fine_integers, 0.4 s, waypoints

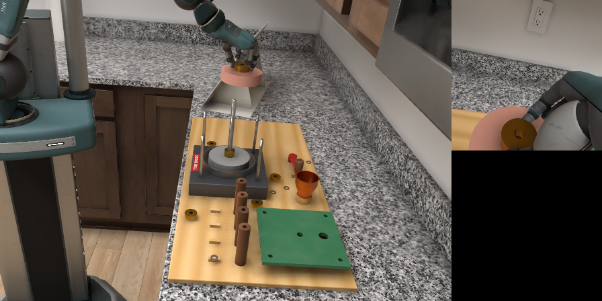R 123 588 1212, -34 28 -90, 63 77 1, 20, tips 14 22 124, 14 71 125, 7 44 63. Base. Camera 1136 175 1556, -82 31 -49, 32 95 8
12286,58841,121151,-9093,-25501,-2182,2039,1430,2215,12423,1412,7118,12523,654,4392,6282,0,0,0

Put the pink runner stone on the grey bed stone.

20569,54338,123257,-11115,-24776,-2588,622,1729,5048,11528,1921,4299,11617,651,4394,6272,0,0,0
